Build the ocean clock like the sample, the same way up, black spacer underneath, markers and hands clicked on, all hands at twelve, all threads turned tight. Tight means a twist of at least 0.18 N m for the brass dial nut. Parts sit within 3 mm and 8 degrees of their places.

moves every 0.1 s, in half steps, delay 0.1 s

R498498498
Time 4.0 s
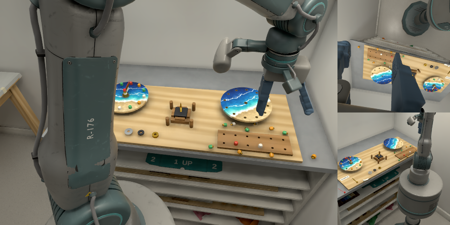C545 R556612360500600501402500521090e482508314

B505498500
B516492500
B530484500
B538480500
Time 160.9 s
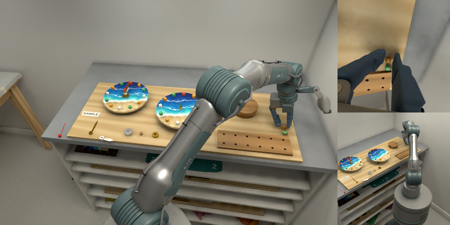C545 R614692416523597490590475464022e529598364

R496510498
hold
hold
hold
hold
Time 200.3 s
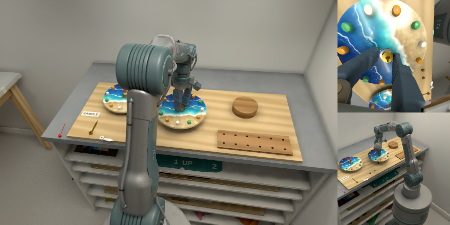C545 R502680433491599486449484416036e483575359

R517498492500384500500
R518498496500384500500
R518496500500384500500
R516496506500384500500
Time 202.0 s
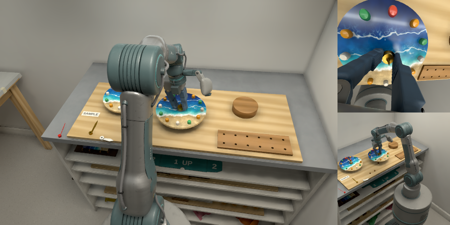C545 R507680436515599493588483456027e480574357

R489498489500612500500
R487498491500612500500
R485498494502612501500
R484498499502612501500
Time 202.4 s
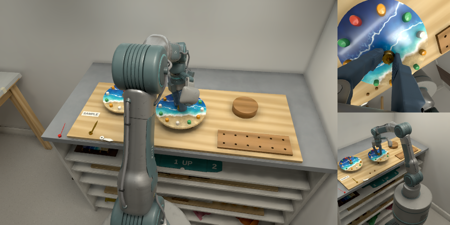C545 R505680433505599484528483405027e482575360

R484498503500612500500
R485498506502612500500
R484498508502612499500
R486498511502612499500
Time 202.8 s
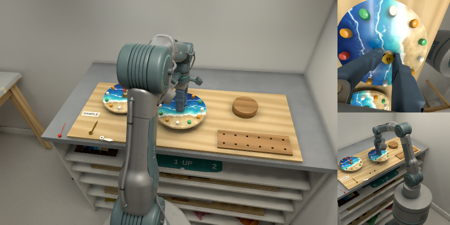C545 R502680434492599485449483416027e484576360

R488498514503612500500
R491498516503612500500
R495498517503612499500
R499498516502612498500
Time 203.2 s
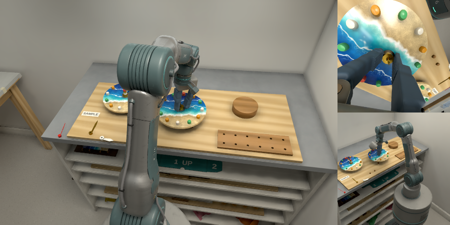C545 R500680436484599496403483481027e484574357

R502498516502614498500
R504498511502612498504
R507498510502612499500
R509498509502612499500
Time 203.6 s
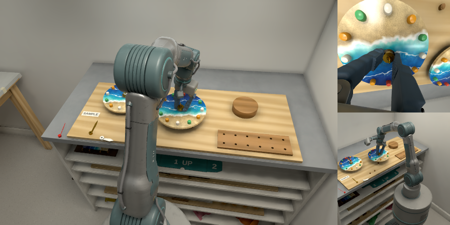C545 R501680439487599509421484559025e483572353

R510498507501612499500
R511498504502612497500
R512498502501612496500
R512498499500612498500
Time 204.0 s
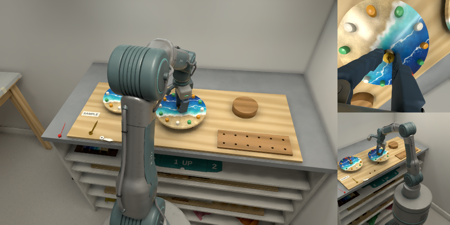C545 R504680440499599516491484598025e481571350

R512496499502612498500
R511496496501612497500
R510496494502612499500
R508498491501612499500
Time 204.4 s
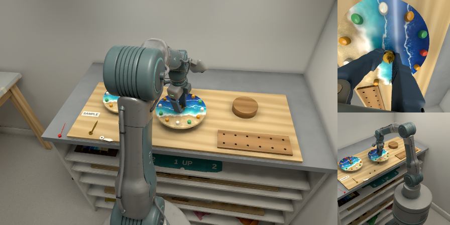C545 R506680439511599512567484573025e479571351

R506498489501612498500
R503498493501588498500
R503498497500542498500
hold
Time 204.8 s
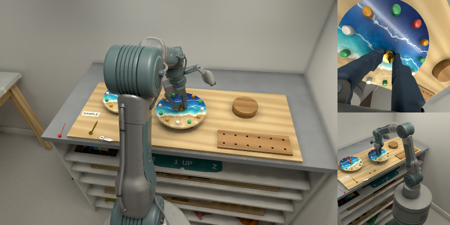C545 R507680437516599502598484513025e479572354

hold
R502498502500500498511
hold
hold
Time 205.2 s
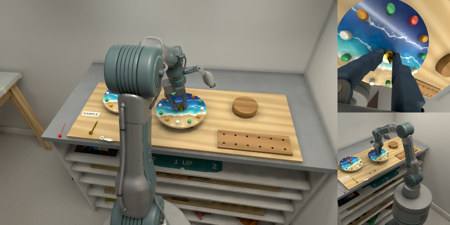C545 R507680438517599502598483512031e479572354

R500500498500500500500
R500498496500498500500
R502496498500486500500
R504494504500466500500
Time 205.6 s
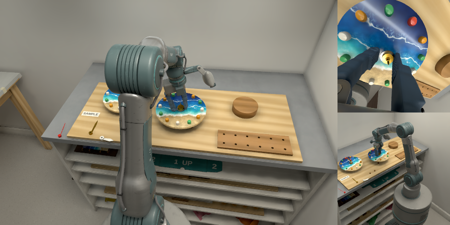C545 R508680438516599503597483516036e479572354

R499496508500432502500
R494498511500400502500
R490498512500386500500
R485496510502384501500
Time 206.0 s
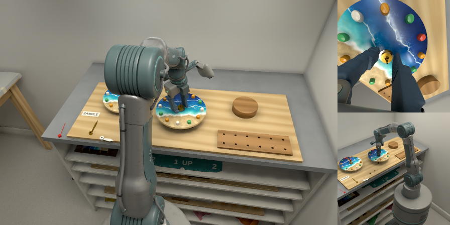C545 R507680440512599511568484572036e479571351

R483498507502384501500
R482498503501384502500
R480498500499382503500
R481496496500382502500
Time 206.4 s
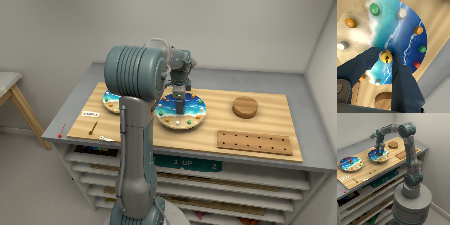C545 R503680442499599516489484598036e481571350

R482498494500384502500
R486498488500384502500
R487498485499384502500
R489496481500384503500
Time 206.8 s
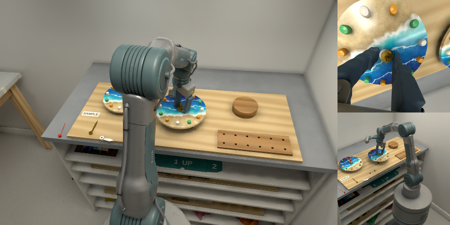C545 R500680440487599509419484556036e483572353

R492498481500382503500
R497498481498382501500
R501498481498384501500
R505498482500384502500
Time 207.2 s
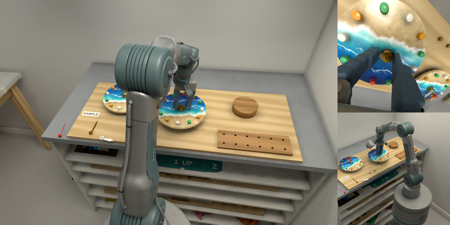C545 R500680436485599496405484474036e484574357

R509498483500384502500
R511496485498384499500
R514498488498384499500
R516498491499384501500
